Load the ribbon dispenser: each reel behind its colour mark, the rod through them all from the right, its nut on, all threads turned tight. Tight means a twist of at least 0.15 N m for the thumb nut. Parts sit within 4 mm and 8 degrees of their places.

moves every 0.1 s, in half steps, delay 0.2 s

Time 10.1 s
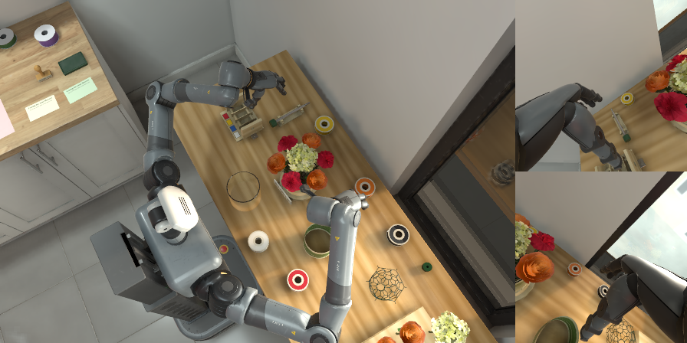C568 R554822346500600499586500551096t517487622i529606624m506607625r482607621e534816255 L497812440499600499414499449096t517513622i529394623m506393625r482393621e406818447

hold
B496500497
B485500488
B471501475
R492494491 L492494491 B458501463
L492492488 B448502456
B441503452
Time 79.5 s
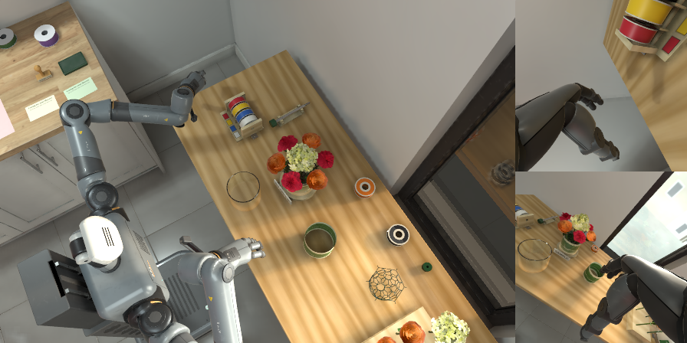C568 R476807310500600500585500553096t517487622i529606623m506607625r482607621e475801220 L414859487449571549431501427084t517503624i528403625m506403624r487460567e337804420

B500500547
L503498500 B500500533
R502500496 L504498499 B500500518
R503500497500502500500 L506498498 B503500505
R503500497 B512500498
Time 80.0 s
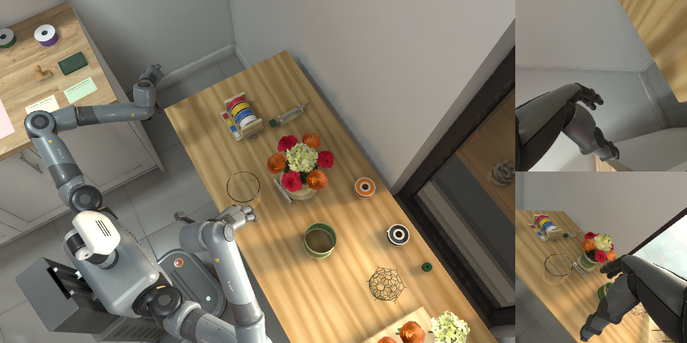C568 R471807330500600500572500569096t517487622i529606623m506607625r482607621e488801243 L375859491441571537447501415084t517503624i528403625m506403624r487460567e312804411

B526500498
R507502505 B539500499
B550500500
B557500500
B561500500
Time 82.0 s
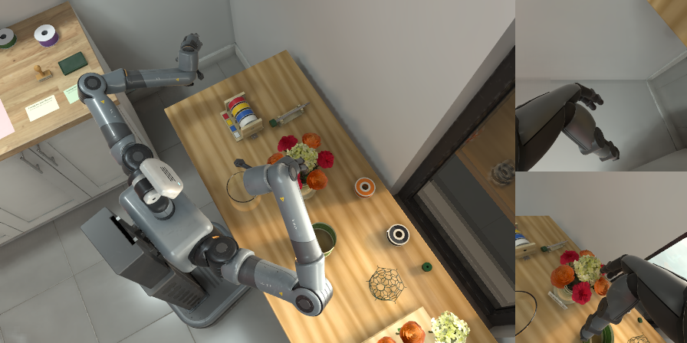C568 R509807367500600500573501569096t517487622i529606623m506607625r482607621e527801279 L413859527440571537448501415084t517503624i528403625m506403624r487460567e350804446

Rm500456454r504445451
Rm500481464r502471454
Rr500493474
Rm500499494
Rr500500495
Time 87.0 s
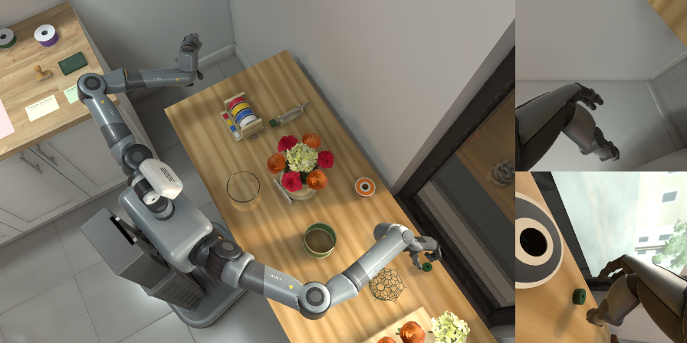C568 R634878315538571440591485539037t517510623i527583625m506544575r487540567e530821277 L413859527440571537448501415084t517503624i528403625m506403624r487460567e350804446

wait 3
R503516495t500505500i500495500
R503530489499500499500
R503532489i500495500
R505526490t500501500
R505522493t500510499i499489499m500500498r500500498
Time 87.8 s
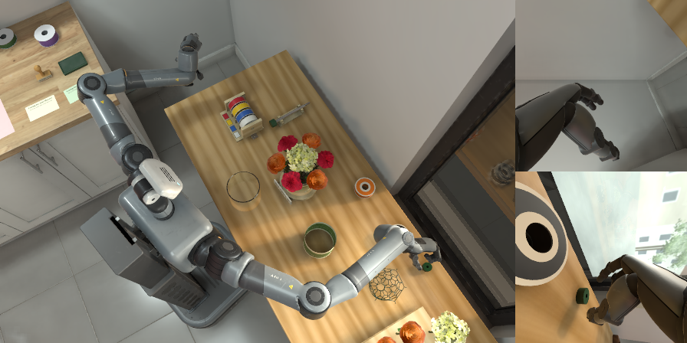C568 R634881314538571440591485539033t517513624i527579625m506544575r487540567e530822277 L412859527440571537448501415084t517503624i528403625m506403624r487460567e350804446

R503520495t500499500i500499500m500500501r500500499
R502518496t500508499i499492499m500500499r500500499
R503516495t500497500i501505500m500500501r500500501
R502508496
Rt501496501
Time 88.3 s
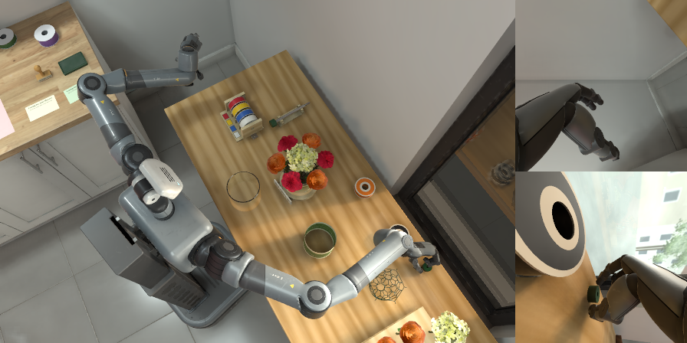C568 R635887312538570440591485539025t517517623i526573625m506544575r487540566e530825278 L413859527440571537448501415084t517503624i528403625m506403624r487460567e350804446

Rt501495501
hold
Rt502494501
hold
Rt502494501
Rt503494500
Rt502501500i500498500
Rt501509500i499493501
Rt501512500i499489500
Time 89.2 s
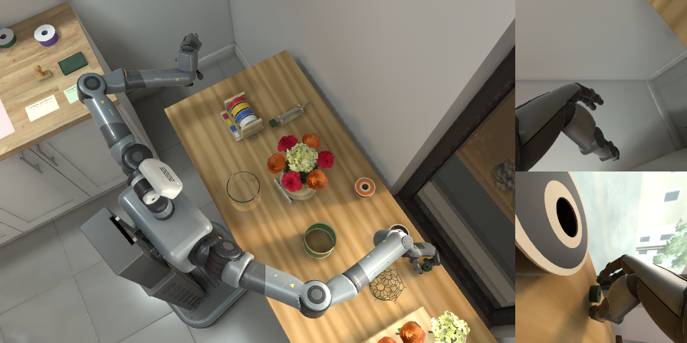C568 R636888312538570440591485539028t515516624i526577624m506544575r487540567e530825278 L412859527440571537448501415084t517503624i528403625m506403624r487460567e350804446

Rt502512500i499489500
R501504499500500500500t502512500i499489500
Rt502503499i500496499
Rt502508498i499491497m500500497r500500497
R501504499t502514495i499486494
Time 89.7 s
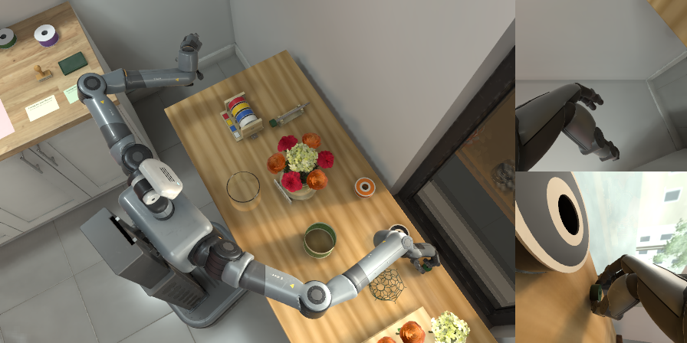C568 R635888311538570440591485539013t515526624i525567625m506544575r487540567e530825278 L413859527440571537448501415084t517503624i528403625m506403624r487460567e350804446

Rm500500497r500500497
R500502500t503516496i499484495m500500497r500500497
Rm500500497r500500497
Rm500500497r500500497
hold
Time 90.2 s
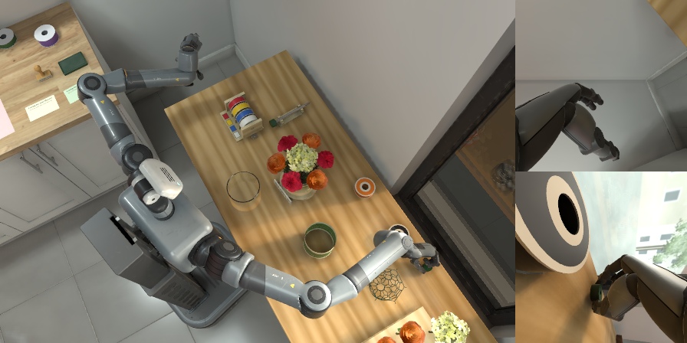C568 R636888311538570440591484539012t515527623i525566624m506544571r487540563e530825278 L413859527440571537448501415084t517503624i528403625m506403624r487460567e350804446

R499498501m500500497r500500497
R494482502501500501500
R488460505504498502500t503512497i499486496m500500497r500501497
R477442510510496502500t503508499i499491498m500500497
R461436516514496504500t503506499i499493498r500501499
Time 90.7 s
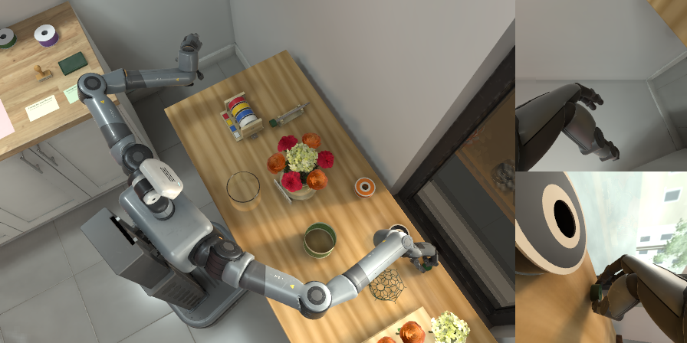C568 R635886312538571440591485539012t515527623i525566625m506544566r487541558e530825278 L413859527440571537448501415084t517503624i528403625m506403624r487460567e350804446

R445432522520494504500t503507499i499492498m500501499r500502499
R433430527524492506500t502510498i499490498m500501499
R426428531527490506500t502512497i499489497
R421426535528490507500t502513497i499487496
R419426535528490507500t503515496i499486495
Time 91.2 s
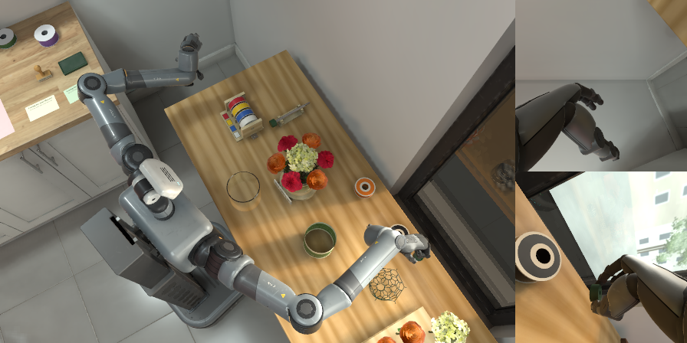C568 R622869318539581455589481542013t515526624i525566625m506545564r486543556e523812268 L413859527440571537448501415084t517503624i528403625m506403624r487460567e350804446

R420428533529490509500t503516496i499485495
R421430535531490507500
R421428535529490506500
R421430538527488506500e443462475
R422434542522486504500e449472479
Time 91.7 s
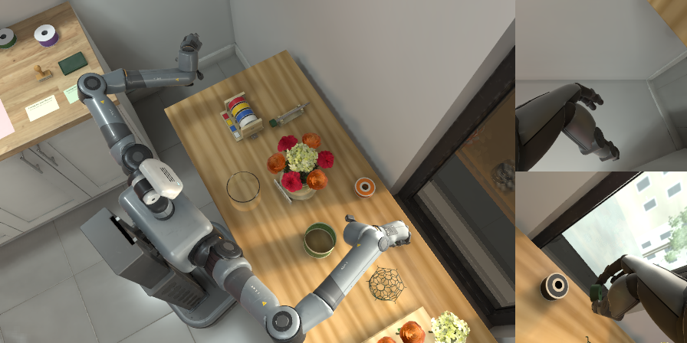C568 R600850328537591482586474544013t514526623i525565625m506545563r486543556e509797258 L413859527440571537448501415084t517503624i528403625m506403624r487460567e350804446

R422440551514482498500e458480483
R424446556507478493500
R425450566502474487500
R426456574495472483500
R426458576493472480500t504513497i499487496
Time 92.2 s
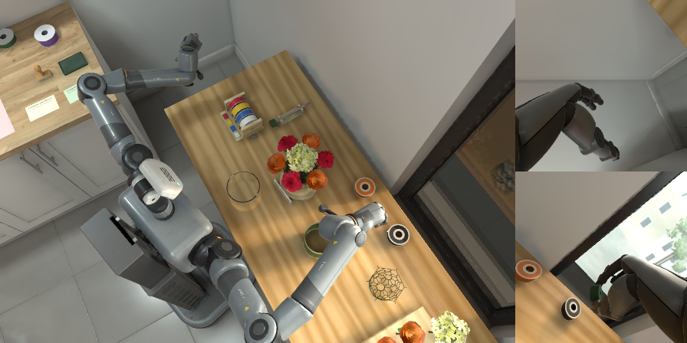C568 R580834342540592500577466554012t514526623i525565625m506545563r486543556e496789253 L413859527440571537448501415084t517503624i528403625m506403624r487460567e350804446

R427460578491472478500t504509498i500492498
R427460578491470478500t504507499i500493499
R426460576490470480500
R426460576491470478500t502507499m500500501
R428462575491470478500r500499501
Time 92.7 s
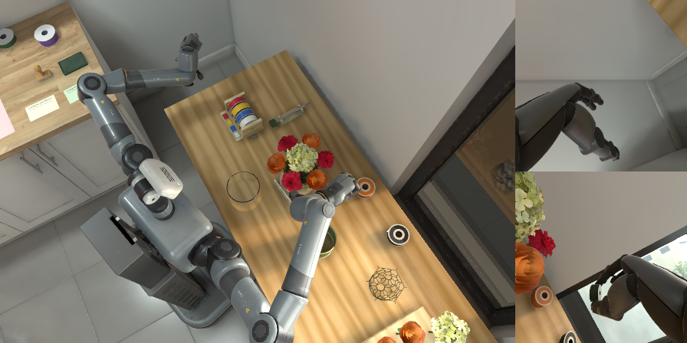C568 R560822363556582507553458574014t516526624i525566625m506545563r486543556e500790254 L413859527440571537448501415084t517503624i528403625m506403624r487460567e350804446

R428462575491470478500
R429460577491472478500e580540563
R427460578491472478500e579538580
R426460576490470480500
R428462575489470478500
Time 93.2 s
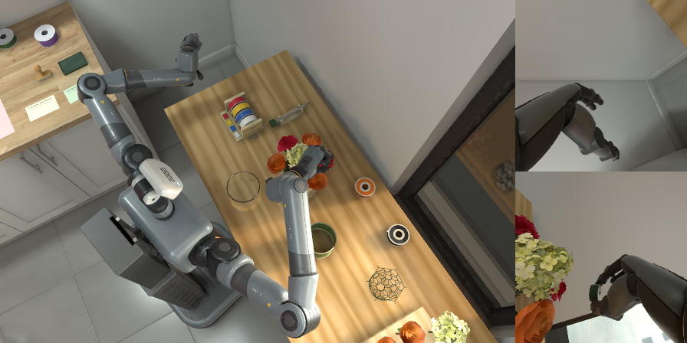C568 R541811384569571517522458588014t516525624i525566625m506545564r487542557e517799265 L413858527440571537448501415084t517503624i528403625m506403624r487460567e350804446

R428460575490470477500t500508498
R428462575491470478500
R431462572493472480500e513472584
R434466570493472480500t502509498i499491497e490432555
R435470563494474481500t502511498i499490497e469402528
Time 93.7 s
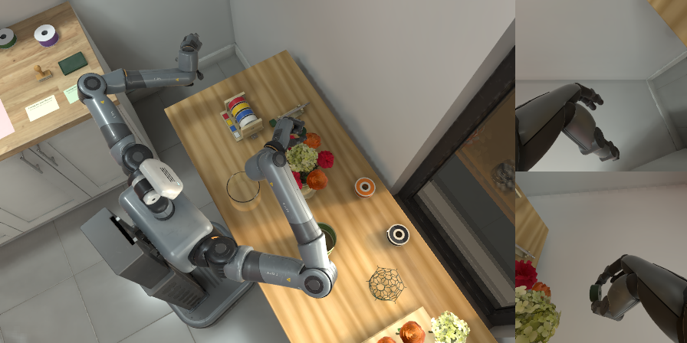C568 R522800405575558531489466593013t515526623i525566625m506545564r487542557e532804291 L413859527440571537448501415084t517503624i528403625m506403624r487460567e350804446

R436482554494476484500t503512498i499488496m500500499r500501499e462406520
R436496549492476488500t503514497i499487496e465426523
R435522541493476493500t503515496i499485495e477454528
R436548533493478498500t503516496e492482534
R435568523494480502500t503514497i499487496
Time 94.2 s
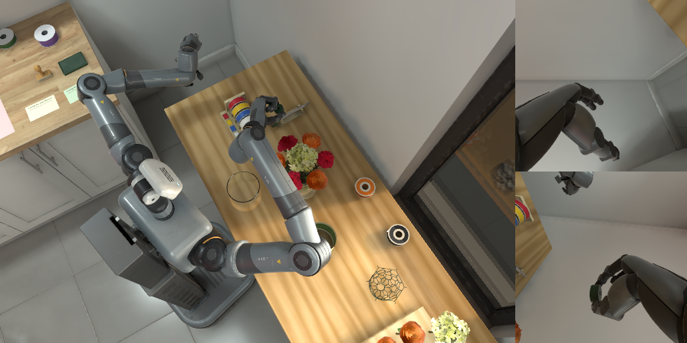C568 R505796421575550544463476590013t515526624i525565625m506545563r486543556e525783303 L412859527440571537448501415084t517503624i528403625m506403624r487460567e350804446

R434580516494482505500t503508498i499492497
R433586514494482505500t503507499i499493498
R433586514494482505500
R435586515493484504500m500500501r500499501
R434588513493484504500
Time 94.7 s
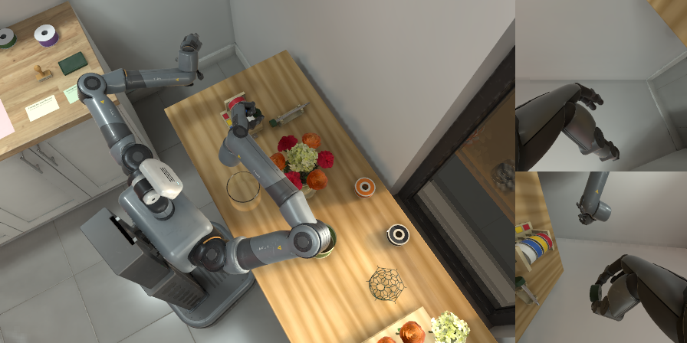C568 R486815427565554553448480583013t515526623i525566625m506545563r486543556e525782313 L413859527440571537448501415084t517503624i528403625m506403624r487460567e350804446

R434588513493484507500
R434586513493484507500
R434586513494482505500
R433588514494482505500
R435588515493484504500
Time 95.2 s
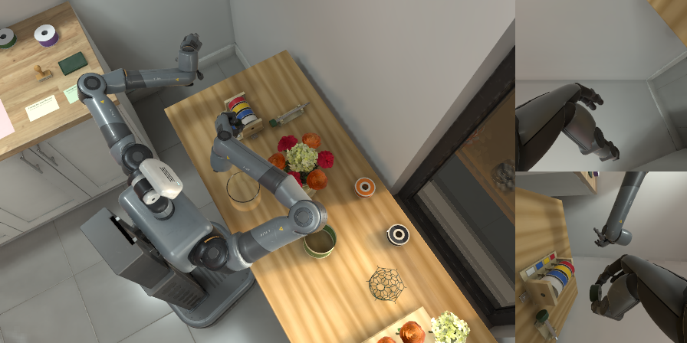C568 R468839431554561558437483576014t515526624i525566625m506545564r487542557e526789330 L413859527440571537448501415084t517503624i528403625m506403624r487460567e350804446

R434588513493484504500
R433588514494482505500t502509498i499491497
R434586513494482505500t502511498i499489497m500500499r500501499
R438582512494484505500t502512497i499488496
R446576511494486505500t502514497i499487496
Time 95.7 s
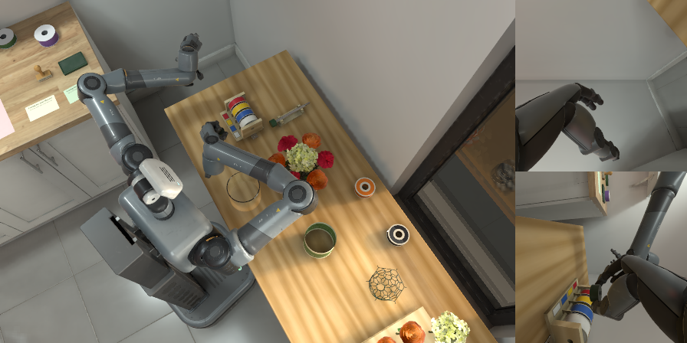C568 R450863435542566562427485566013t515526624i525566625m506545564r487542557e522801348 L412859527440571537448501415084t517503624i528403625m506403624r487460567e350804446

R458568510496490504500t503515496i499485495
R468560507497492503500t504516496
R481540503499494501500
R494518500t504513497i499487496
Rt503508499i499492498
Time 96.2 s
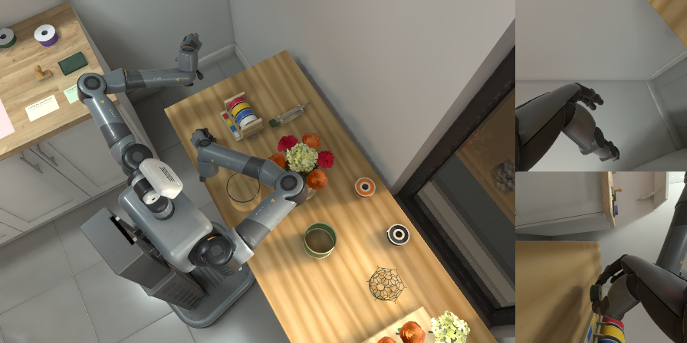C568 R437882438534570562421485559012t514526623i525565625m506545563r486543556e516814359 L412859527440571537448501415084t517503624i528403625m506403624r487460567e350804446

Rt503507499i500493498
hold
Rm500500501r500499501
hold
hold
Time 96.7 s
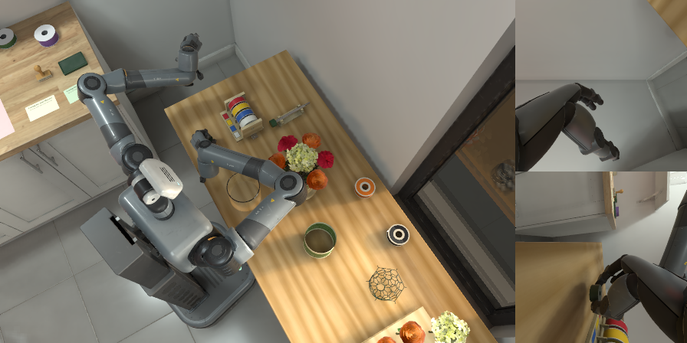C568 R437883438533570563421485559014t515525624i525566625m506545563r486543556e515815360 L413859527440571537448501415084t517503624i528403625m506403624r487460567e350804446

R497512500500500503500
R496522501
R497524503
R499518501501500501500
R500510500
hold
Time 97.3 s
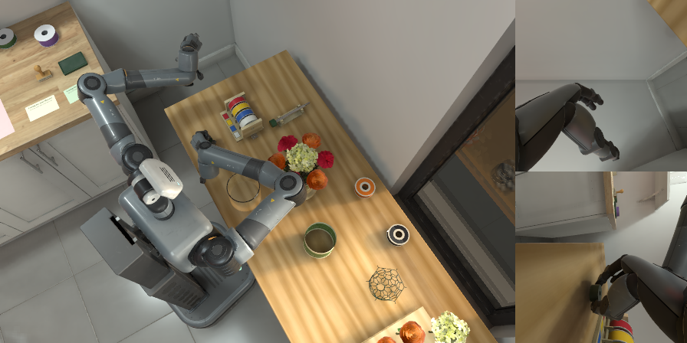C568 R437886438532571563421484559014t516525624i525566625m506545564r487542557e515818360 L413859527440571537448501415084t517503624i528403625m506403624r487460567e350804446

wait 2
Rt501504499i500496499
Rt500501500i500499500
Rt500499500i500501500
Rt500498500i500502500
Rt500498500i500502500
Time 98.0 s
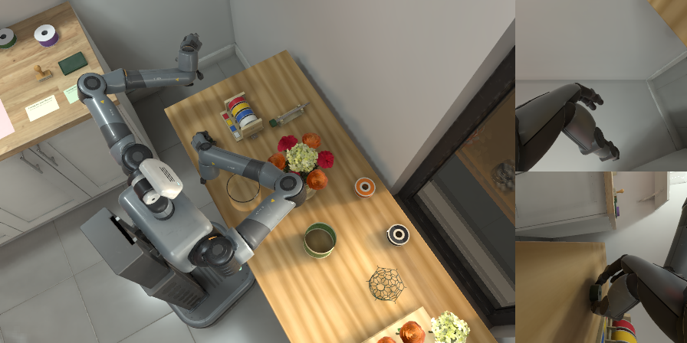C568 R437888438532571563421483559015t515525624i525566625m506545564r487542557e515820360 L413859527440571537448501415084t517503624i528403625m506403624r487460567e350804446

Rt500497500i500503500
Rt501492500i501508500m500499504r500499503
Rt501490500i501510500m500499507r500498506
Rt502490500m500499508r500498506
Rt502492500r500499506
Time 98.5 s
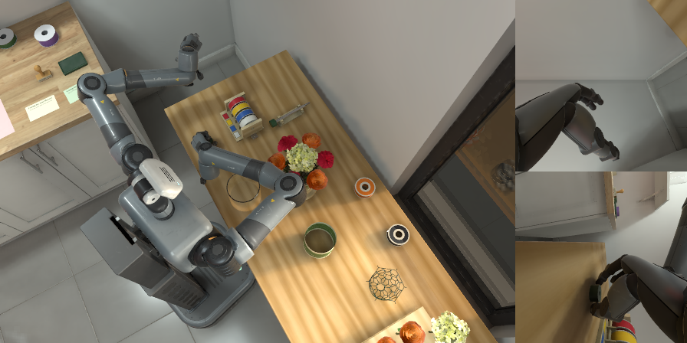C568 R437888438532571563421483559022t515520624i526573625m506544566r487542559e515820360 L412859527440571537448501415084t517503624i528403625m506403624r487460567e350804446

Rt503494500m500500504r500500504
hold
Rt503496500
Rt503496500m500500501r500500501
hold
Rt504497500
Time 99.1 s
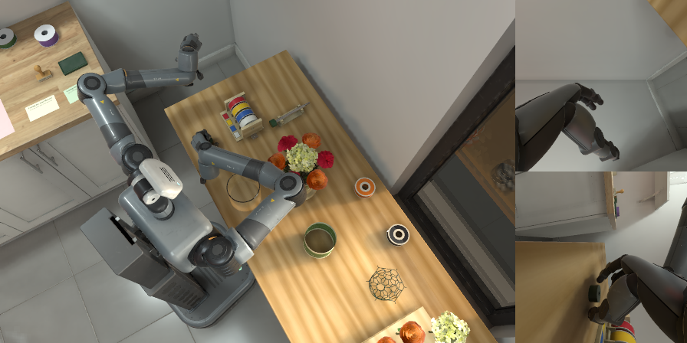C568 R437887438532571563421483559032t516513623i526579625m506544575r487540567e515819360 L412859527440571537448501415084t517503624i528403625m506403624r487460567e350804446

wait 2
R500474497499502501500 L527500482494514500500t500495500i499506500m500506500
R504444496497504503500t504498500 L550500463486530499500t500489500i499512500m500512500
R510422494496508504500t500501500 L559496455483536499500t500489500i499513500m500512500
R516414491493512504500t498503500e507440481 L559496455484534500500t500489500i499512500m500512500
R525406489490520504500e506436476 L561500457484534500500t500489500i499505500m500510500
R532402488486526505500t498502500e503432473 L562502458483536499500i500505500m500505500
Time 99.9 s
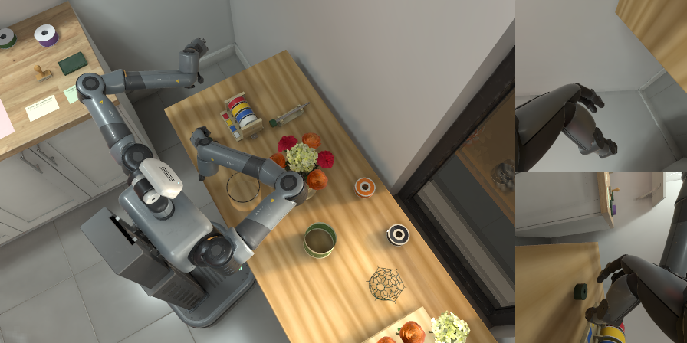C568 R438877437533572561423484561034t520511623i526579625m506544575r487540567e516812359 L421859521447574541434494425064t517494624i527414625m506413624r487460567e349803446

R538398485483530507500e503434468 L561500457483536499500t500498500i500504500m500504500
R541398483481530509500e504442465 L559500455483536499500t500502500i500501500m500500501
R542398481480532507500e503452468 L562500456483536499500t500497500i500502500m500503500r500500499
R542402478483532507500e500456470 L563500457483534499500t500499500m500501500r500499500
R541408474485534508500 L565506456482534500500t500495499i500503500m500503499r500500499
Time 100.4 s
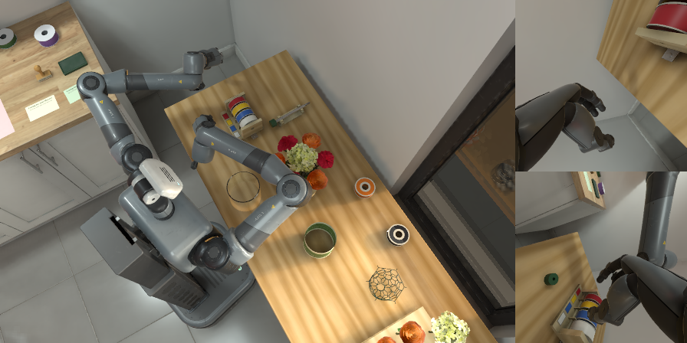C568 R447852433540581542440489579031t517513623i526579625m506544575r487540567e517795350 L438859510461581544413485452047t517486624i526422625m506422625r487460567e351802447

R540420467488534508500 L566506454483534499500t500499500i500501500m500499500r500500501
R537434457494536511500 L571506453483536499500m500499500
R533446447499536511500 L572508452484534500500t500501500m500499500
R533454438504536510500 L574510451484534500500
R532460434505536509500 L575508449483536499500
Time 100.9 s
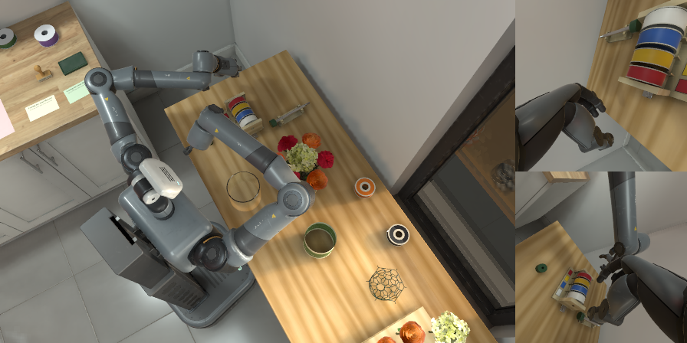C568 R457829424542589519467495594031t517513623i526579625m506544575r487540567e518784341 L456861497476588541403480485043t517483624i526424625m506423624r487460567e359802451

R530464431506538510500 L574508451483536499500e553500517
R530464431506538510500 L572508452483536499500e557500516
R530464431506538510500 L572510452483534499500e563508516
R531464432506538510500 L571510453483534499500e564514515
R534470435505536512500 L566512457483534499500e564516512
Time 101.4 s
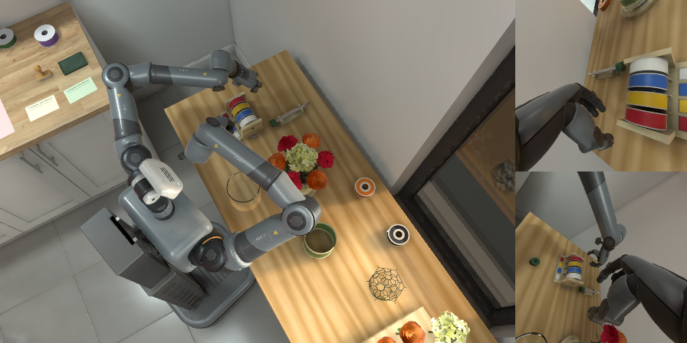C568 R465818406538592510501489599031t517513623i526579625m506544575r487540567e521779327 L476863484488594533404480521043t517483623i526423625m506423624r487460567e373803456

R536474438503536513500 L565512459483536499500e566514508
R540482446503534516500 L562514458483536499500e570524507
R544490450503534519500 L560514460483534499500e573530504
R551498455502534520500 L562516461483534499500e577530499
R554502458502532520500 L563514463484536500500e583528491
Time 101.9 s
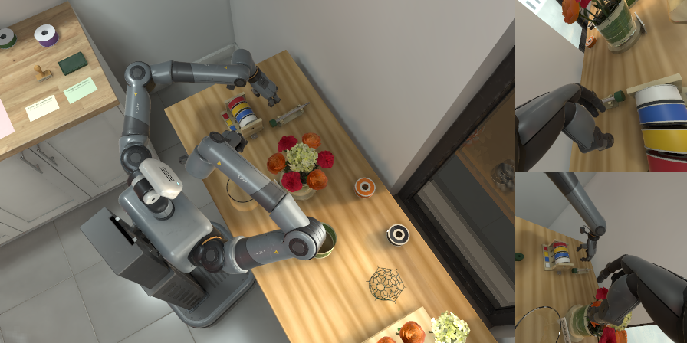C568 R474811389529596504535486593031t517513623i526579625m506544575r487540567e522777311 L495867471497598520416487553043t517483623i526423625m506423624r487460567e391808459

R554504458501532523500 L562516461484536500500
R554504458501532523500 L562516461483534499500
R553504461501530523500 L562514461485534498500
R549504462502528520500 L559514464486532499500
R531502475501518513500 L537510478492520499500
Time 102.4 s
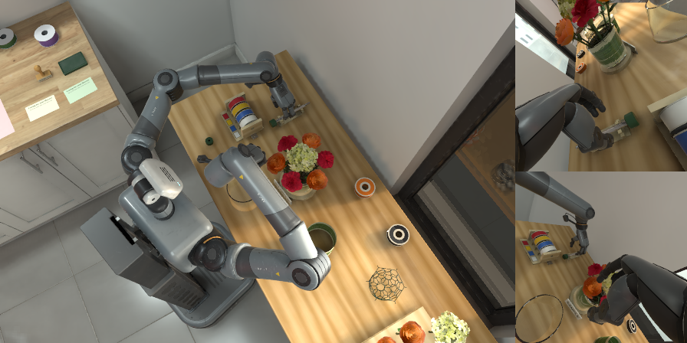C568 R487811377510600500563494577031t517513623i526579625m506544575r487540567e524784292 L512871460501600504438497578043t517483623i526423625m506423624r487460567e414816456

L512502492
L497498503500500500500
hold
R499500501
hold
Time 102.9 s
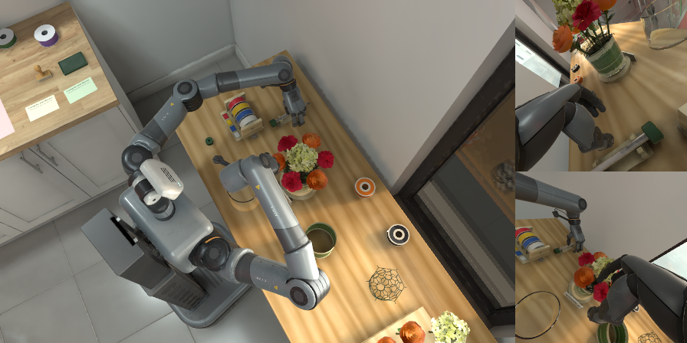C568 R493812372500600500573500568031t517513623i526579625m506544575r487540567e523788283 L520873454502600497451504587043t517483623i526423625m506423624r487460567e428821450

hold
hold
hold
hold
hold
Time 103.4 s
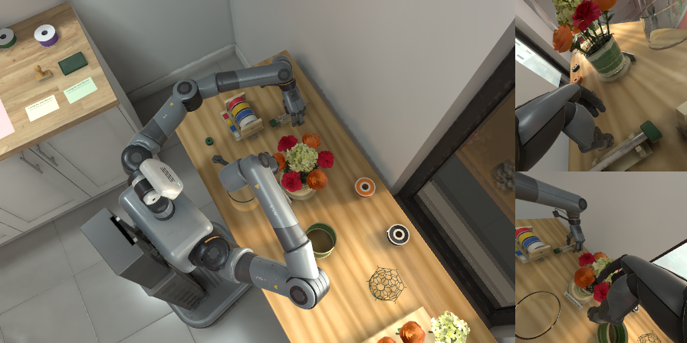C568 R493812372500600500573500568031t517513623i526579625m506544575r487540567e523788283 L520873455502600497451503587043t517483623i526423625m506423624r487460567e428821450

L490514522t500495500i500505500m500505500
R500500500 L479528543
L476536548t500495500i500505500
L481538536499498501500t500496500i500505500m500505500e501512499
L490538519t500496500e504510496
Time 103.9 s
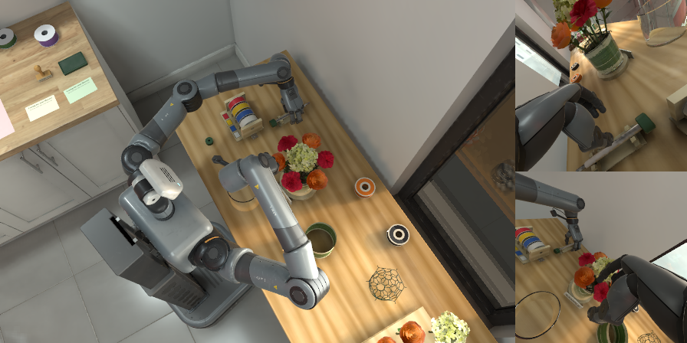C568 R493812372500600500573500568031t517513623i526579625m506544575r487540567e523788283 L518876459502600497451503587037t517480623i526427625m506426624r487460567e427822450

L497534505
L500520500t500496500i500502500r500500499
L500508500t500499500i500501500m500501500
Lt500496499i500503499m500502499
Lt500501500i500499500m500501500
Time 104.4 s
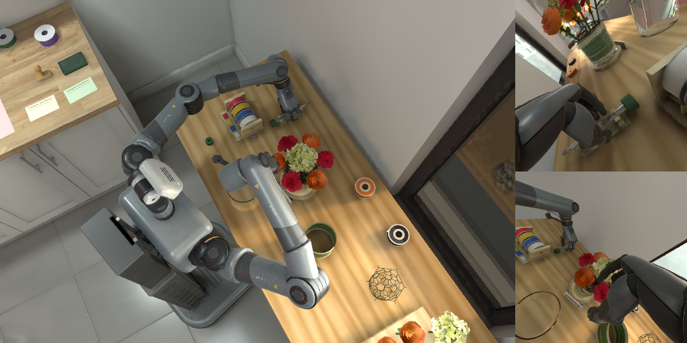C568 R493812372500600500573500568031t517513623i526579625m506544575r487540567e523788283 L515885464501600496450504587027t517475623i525432625m506431624r487460567e428825449

Lt500501500i500499500
Lm500499501r500500501
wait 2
Lt500495500i500504500m500505500
hold
Li500504500m500505500
Lt500496500i500504500m500505500
